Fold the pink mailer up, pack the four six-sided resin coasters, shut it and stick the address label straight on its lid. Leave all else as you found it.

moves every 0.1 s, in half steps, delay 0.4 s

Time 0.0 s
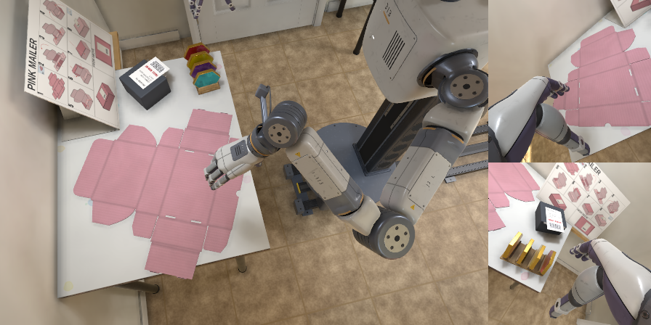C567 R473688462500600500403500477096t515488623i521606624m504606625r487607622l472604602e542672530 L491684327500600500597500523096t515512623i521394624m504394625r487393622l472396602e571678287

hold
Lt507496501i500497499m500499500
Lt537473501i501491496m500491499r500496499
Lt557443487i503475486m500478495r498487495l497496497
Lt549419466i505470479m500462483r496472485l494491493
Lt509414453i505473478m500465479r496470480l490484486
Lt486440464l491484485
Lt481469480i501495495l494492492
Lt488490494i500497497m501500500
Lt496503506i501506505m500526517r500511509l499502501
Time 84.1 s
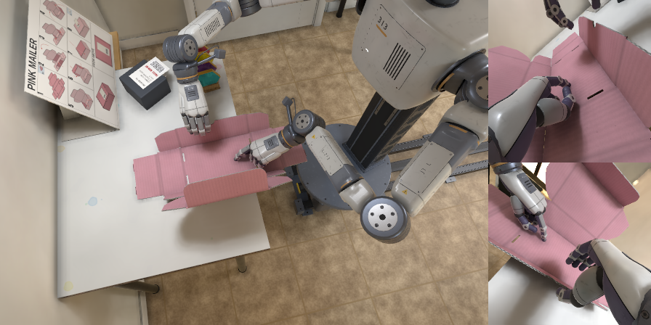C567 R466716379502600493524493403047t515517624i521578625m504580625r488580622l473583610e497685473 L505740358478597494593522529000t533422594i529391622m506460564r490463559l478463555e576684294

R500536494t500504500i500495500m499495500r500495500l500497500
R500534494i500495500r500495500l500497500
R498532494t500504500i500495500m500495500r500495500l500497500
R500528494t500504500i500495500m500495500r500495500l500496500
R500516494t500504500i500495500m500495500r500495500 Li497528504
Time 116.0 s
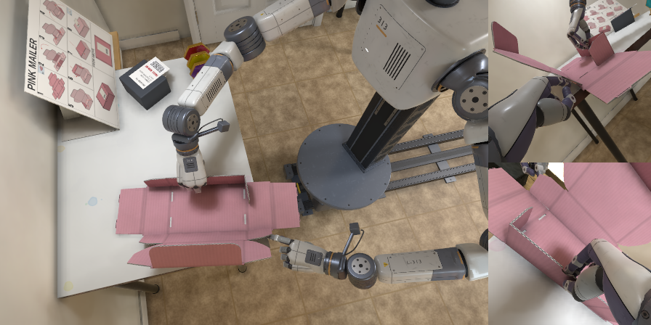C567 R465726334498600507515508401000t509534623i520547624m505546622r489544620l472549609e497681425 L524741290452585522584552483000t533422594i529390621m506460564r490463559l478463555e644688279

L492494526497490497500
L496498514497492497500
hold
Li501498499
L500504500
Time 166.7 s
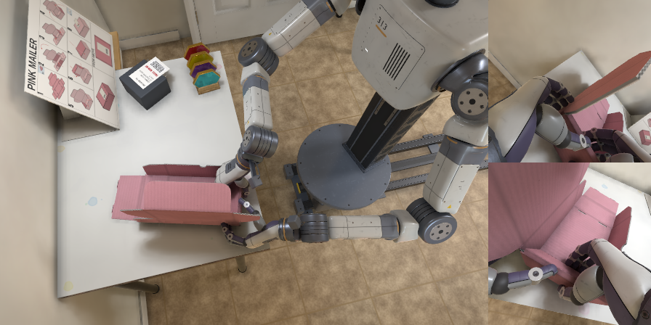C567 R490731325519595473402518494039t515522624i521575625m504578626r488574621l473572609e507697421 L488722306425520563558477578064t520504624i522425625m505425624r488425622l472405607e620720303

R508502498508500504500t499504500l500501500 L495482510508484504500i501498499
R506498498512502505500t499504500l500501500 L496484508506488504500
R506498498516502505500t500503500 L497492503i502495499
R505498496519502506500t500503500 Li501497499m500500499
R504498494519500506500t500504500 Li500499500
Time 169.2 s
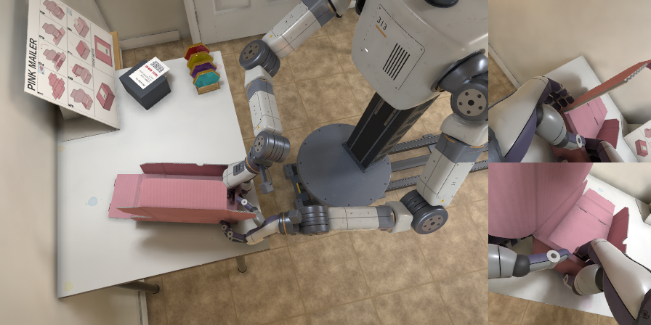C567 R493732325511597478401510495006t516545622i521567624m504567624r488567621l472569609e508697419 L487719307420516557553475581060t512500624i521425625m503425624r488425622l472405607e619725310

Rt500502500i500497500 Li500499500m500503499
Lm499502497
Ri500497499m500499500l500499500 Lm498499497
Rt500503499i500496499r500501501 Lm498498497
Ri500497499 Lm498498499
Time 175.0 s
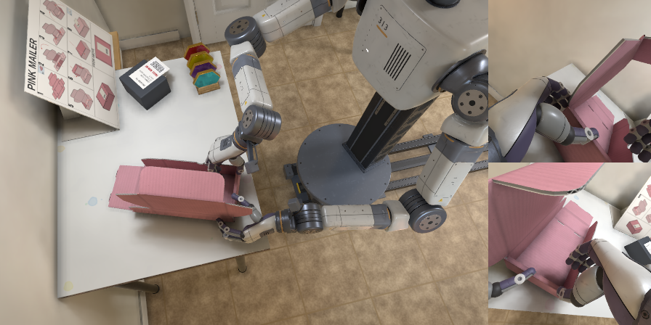C567 R485712336510599487401510504043t515518624i521577625m504575625r487576622l473578610e498678420 L485724309419521555556501583059t538499623i521423625m504426625r488425622l472405607e618726311

R489526499
R492526501503500497500t501503500 Li499501500
hold
Rt501506500
hold
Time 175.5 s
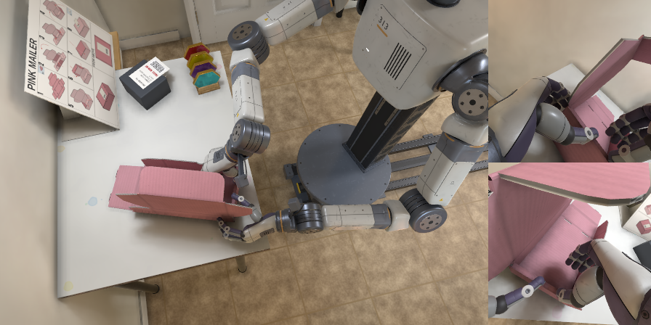C567 R482718331515598490401516504045t515516624i521576625m504575625r487576622l473578610e499679417 L485724309419522554556501583057t538498623i522425625m504426625r488425622l472405607e618725311

Rt501507500
Rt501508500
hold
R498518501501502504500t501509500 L493520504499500496500
R501506502499502509500 L491502505512500498500e497498499
R503496501497500509500t501509500 L489488506521500500500e494496496
R500484500t502508500 L490480508525502498500e492496496
R498480501 L492482507519502500500i501500501e493498498
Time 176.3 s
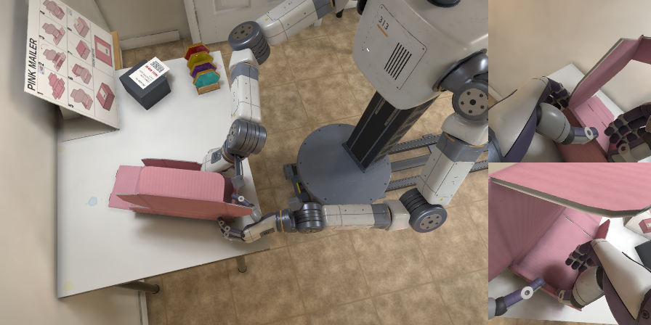C567 R482718331518598490402518504046t515515624i521576625m504575625r487576622l473578610e500679417 L485724309419522554556502583056t538498623i521426625m504426625r488425622l472405607e618726311

R500486500t500498500 L497488503
Rt499494500
Lt498500500
hold
hold
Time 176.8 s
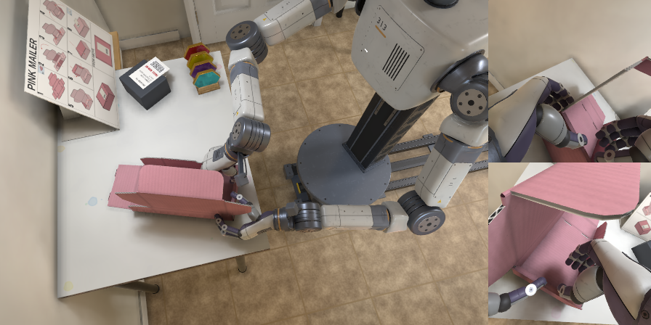C567 R482715331514598489401515504036t516524625i521576625m504575625r487576622l473578610e499678418 L483719311420513559557486581058t514499624i521426625m504426625r488425622l472405607e617724310

hold
hold
L502502499
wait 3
R499492530501494504500t500488500i500511500m500512500r500512500l500511500 L516494497t504489500i500498499m500498500r500499500l500507502
R499484561502484506500t500476500i500523500m500524500r500521500l499522495 L534490493l500508502
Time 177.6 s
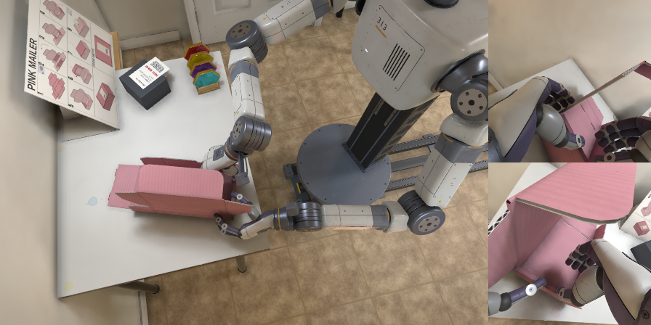C567 R482715331514598489401514504042t515518625i521576625m504575625r487576622l473578610e499678418 L483719311420512559557486581058t511500624i521426626m504426625r488425622l472405607e617724310

R499472593503470510500t500475499i500526499m500528500r500526500l500520494 L558488490t503489500l500515502
R500464609504458513500t500481498r500519499l501510496e461486624 L575494490t501498500i499501500m500501500
R501464620505448515500i500508499l500507496e465480646 L585498485t501488499i499507499m500504499
R502470623504440513500l499505497e479478656 L583498490499500498500t500495500i500499500m499500500
R500478624502438512500 L562490509492500490500t500497500i500499500m500499500
R499484626501440510500 L540482538484500476500t500501500i500496501m500498501
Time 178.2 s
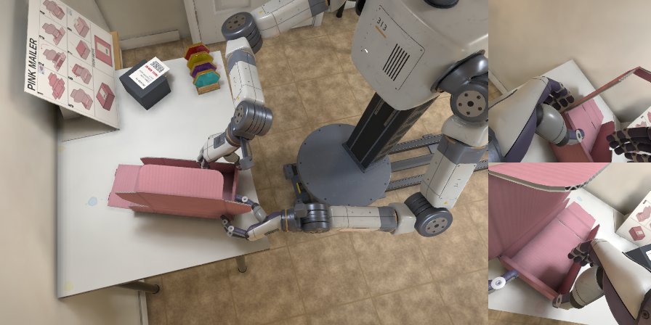C567 R482712341511599491401510493085t515497625i521598626m504598626r487597622l472596606e495678429 L490717309420512558557486581049t515489624i522424625m504424625r488424622l472415609e623724308

R498490629500442506500 L524474568472498461500
R497492627497444505500 L517466585465496450500
R499492625496450506500 L513464591461494445500
R499488618497458505500 L508466590458494442500
R499488599499470504500 L499474582457494440500e334480493
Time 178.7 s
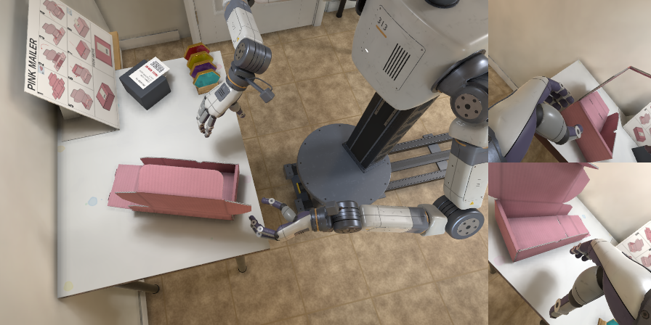C567 R482704373500600497416499445096t515488623i521606624m504606625r487606621l472604602e492673470 L508715310421522557556486582042t515483624i521425625m504425625r488424622l472422610e640722307

R497490575499480503500 L489480571457496440500e324462501
R497496541 L481488546468496454500e360462508
L478494528480498471500
R500500500 L476500516487500481500
R499498498500500500500 L475498512489500485500
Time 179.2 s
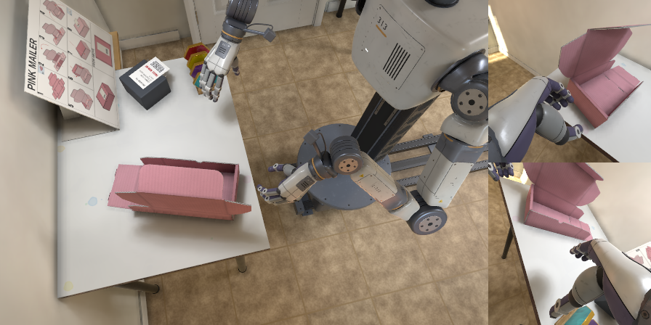C567 R483702401497600495443494418096t515488623i521606624m504606625r487606621l472604602e510663508 L512710329438567540547491588043t515483624i521424626m504425625r488424622l472422610e614724310

R500500500 L475498512489500487500e451474505
L475500514491500486500e455468498
L469494527492504488500e445426459
L472496524489502487500e437364411
L453506509485496480500e421350433
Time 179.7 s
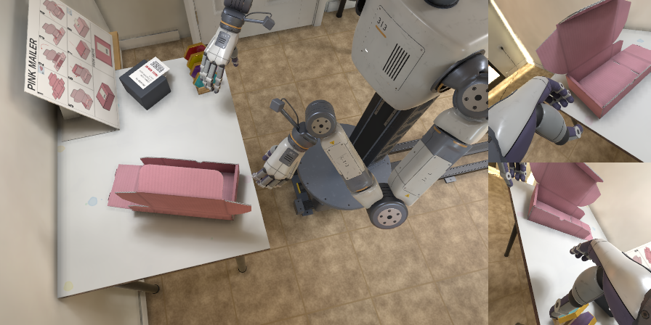C567 R482701409496600494449493414096t515488623i521606624m504606625r487606621l472604602e514660514 L508709338462591520542498591043t515483624i521424626m504425625r488424622l472422610e589716313

L413514510479492469500e397366506
L382512526481496468500e386382558
L376510526483498474500e397390578
L390514517486498482500e422422584
L409514511489498487500e443444584
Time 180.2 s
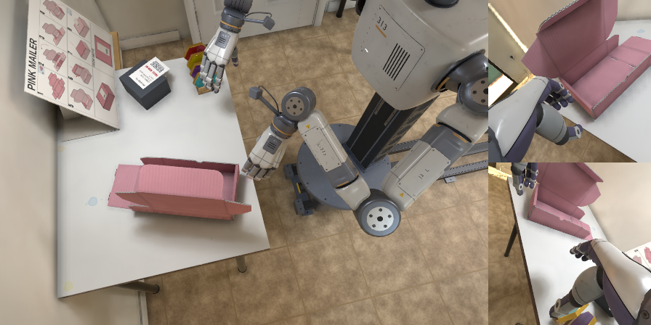C567 R483701409496600494449493414096t515488623i521606624m504606625r487606621l472604602e514660514 L500709342475596509542502591043t515483624i521424626m504425625r488424622l472422610e574693302

L435510508e460462566
L466504505497500499500
L490502501500502500500
hold
hold
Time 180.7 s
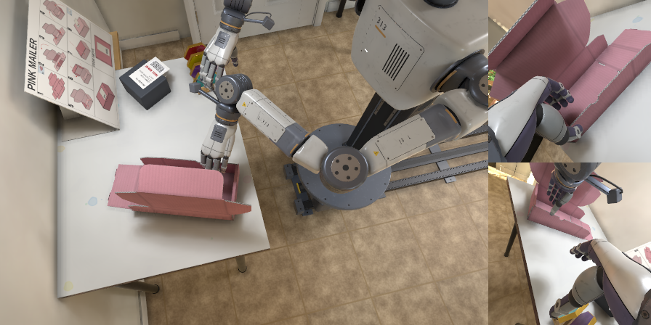C567 R482701409496600494449493414096t515488623i521606624m504606625r487606621l472604602e514660514 L475713347495600495540506592043t515483624i521424626m504425625r488424622l472422610e551669321

L501518502t500495500i500506500m500505500r500505500l500503500e500500500
L501534502e498496501
L500542500i500506500m500506500r500505500l500503500
L500542500t500496500i500506500m500505500r500505500l500504500
L500542500i500506500m500505500r500505500l500504500
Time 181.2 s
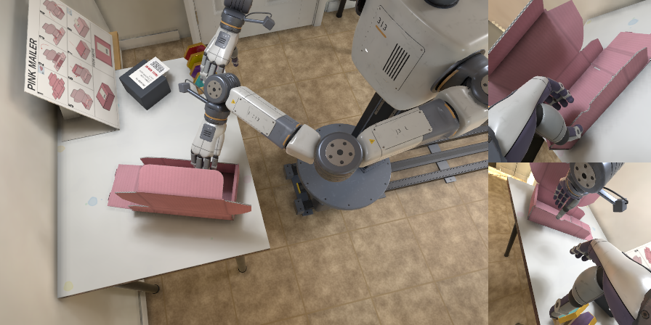C567 R482701409496600494449493414096t515488623i521606624m504606625r487606621l472604602e514660514 L469713347498600494540507591043t515483624i521424626m504425625r488424622l472422610e549667325

L500536500t500496500i500506500m500506500r500505500l500504500
L500522500t499496500i500506500m500506500r500505500l501505500
Lt499496500i500506500m500506500r500505500l501505500
Lt500496500i500506500m500506500r500505500l500505500
Lt500496500i500506500m500506500r500505500l500506500
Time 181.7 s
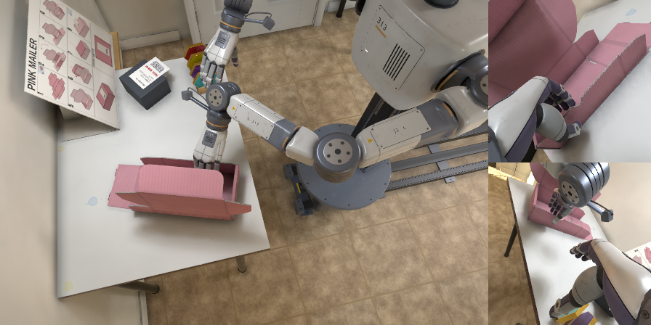C567 R482701409496600494449493414096t515488623i521606624m504606625r487606621l472604602e514660514 L469723347497600494540507591028t516476624i521434626m504433626r488432622l472427610e549670326

Lt500496500i500507499m500506499r500505500l500506500
Lt500496500i500507499m500506499r500505500l500506500
Lt500495500i500502500m500505500r500505500l500506500
Lt500495500r500505500l500506500
Lt500499500i500501500m500499500r500505500l500507499
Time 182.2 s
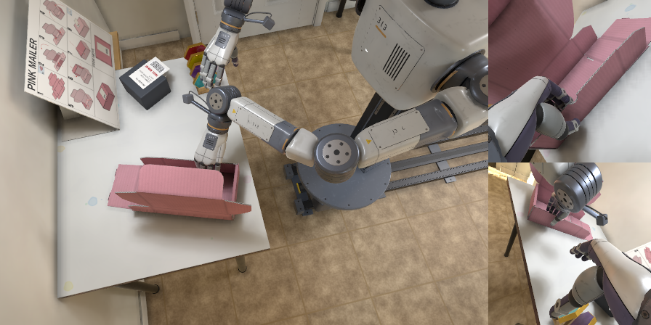C567 R482701409496600494449493414096t515488623i521606624m504606625r487606621l472604602e514660514 L469726347497600494540507591013t515471624i521443626m504442626r488440622l472435610e549671326

Lt501488496i500508497m500502498r500507500l500508499
Lt503477491i499515494m500505497
Lt504469485i498519491m501508496
hold
Li497521490m501508496
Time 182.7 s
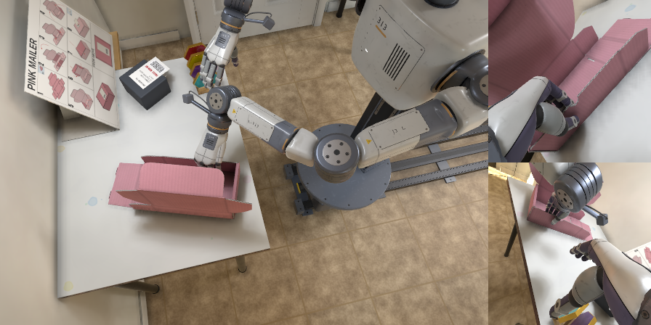C567 R482701409496600494449493414096t515488623i521606624m504606625r487606621l472604602e514660514 L469726347497600494540507591003t515466625i521447626m504449625r488448622l472445610e549671326

Lr501505497
L498498501
hold
hold
hold
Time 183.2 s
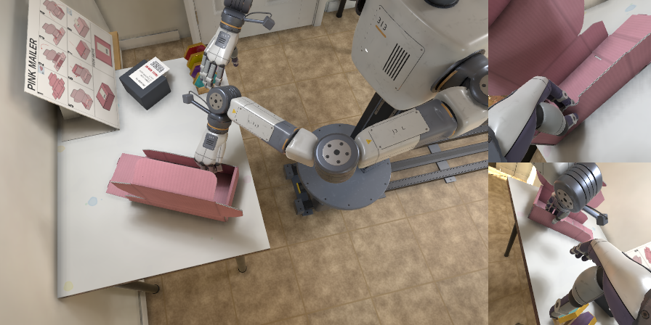C567 R482701409496600494449493414096t515488623i521606624m504606625r487606621l472604602e514660514 L469726347497600494540507591000t516461623i522448626m506451624r487453622l472451609e549671326

Rt505503501i500503499m500501500
Rt532522502i501508497m500508499r500503499
Rt556552490i503523487m500520496r499512496l498504498
Rt553578470i505531479m500538484r497527486l494509494
Rt516587454i505527478m500536480r496528484l491514487
Rt484567461m500519487r496524482l491515485
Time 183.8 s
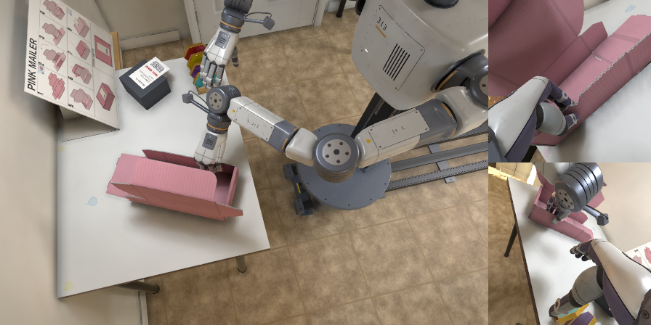C567 R482701409496600494449493414096t516489623i521606624m504606625r487606621l472604602e514660514 L469726347497600494540507591000t516462623i522449626m506451624r488454621l472451609e549671327

Ri501507492m500509491r498513488l494509490
Rt486512493i500500499m500503497
Rt496498505i501498502m500478515r500492507l499500499
Rt494489513i502486511m501420518r503445524l502477516
Rt487483516i503477515m501394479r506402499l511434512
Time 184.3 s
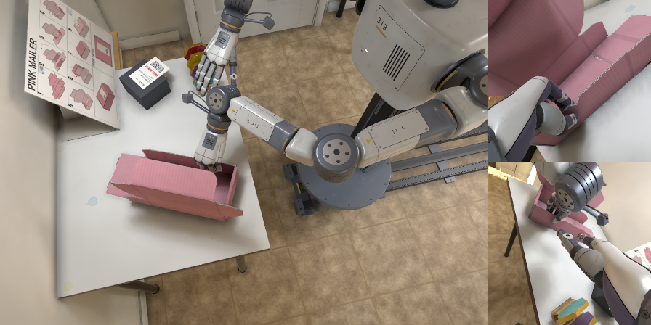C567 R482701409496600494449493414039t571590583i526639603m504649607r483639604l463618591e514660514 L469726347497600494540507591000t516462623i522449626m506451624r488454621l472451609e549671327

Rt478481513i502479512m501422441r507410455l517419479 Lt502472487m499509495
Rt481488507i501489505r505452442l512444453
Rt490494502i500495501l508482459
Rt498497500i500501499m500500494l503500482 Lm502507496
Rt499500498i500503498m500500498r500501494l501501495
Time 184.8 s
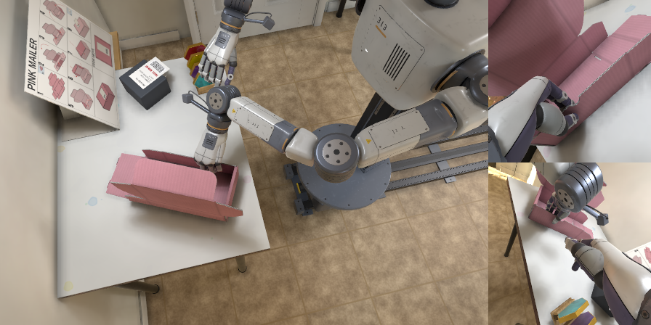C567 R482701409496600494449493414000t551592588i528622616m505570620r485585621l465593603e514660514 L469726347497600494540507591000t516462623i522449626m506451624r488454621l472451609e549671327

Rt500499500i501504497 L506498500500506500500
Rt500499500 L519496500500520500500m499508495
L532496500500532500500
Ri500504497 L540496500500540500500e533492428
Rt499499500 L544498498500546500500e537490427
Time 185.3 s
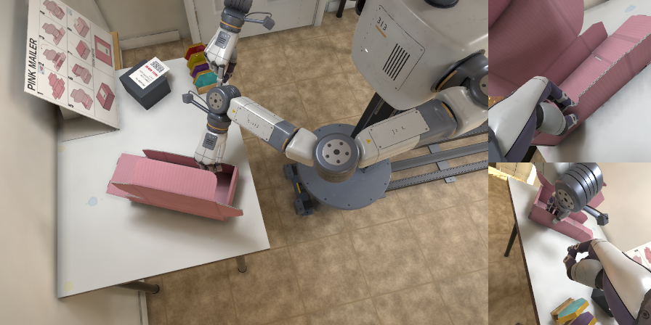C567 R482701409496600494449493414000t533580594i528606624m505540564r490537561l478537555e514660514 L469726347497600494540507591000t516462623i522449626m506451624r488454621l472451609e549671327

L543500497500548500500e544492427
L542500495500548500500e549496429
L542500493499548498500e549494436
L539500490499546498500e548486440
L538500488502548499500
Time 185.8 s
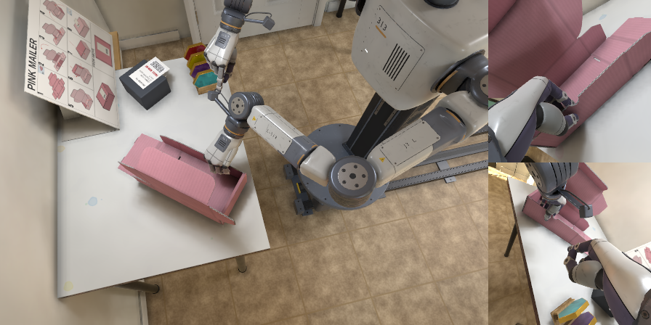C567 R482701409496600494449493414000t533578595i528606624m505540564r490538559l478537555e514660514 L478725347495600495567508573000t516462623i522449626m502452623r488455621l472451609e555670312

R507508496497494497500 L536498486502548499500
R520522489489482493500 L532500483500546500500
R525536486480468485500 L530500482500546500500
R517538486474456477500 L526500483500546500500t501472487i497521490r501502499
R506536485469452470500 L522500484500546500500
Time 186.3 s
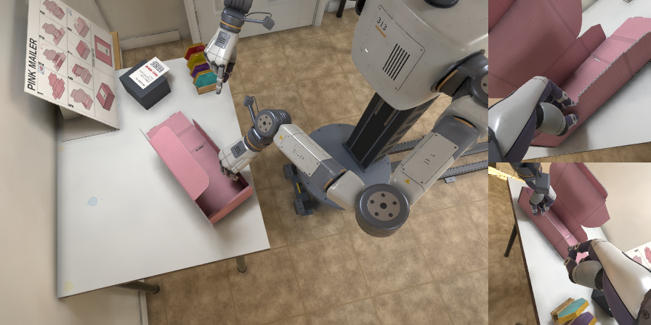C567 R482701409496600494449493414000t532578595i528606624m505540564r490538559l478537555e514660514 L487725345493600497590507543000t516462623i522449626m502452623r488455621l472451609e568668295

R499536485466448467500 L522500482500546500500e543476469
R505538484462450468500 L519502481500546500500
R520542479457454472500e486574463 L515504482499544498500
R541542478462476487500 L510506486499536498500
R563532481480512515500 L504512492499522496500i498521489m503509495r500501499
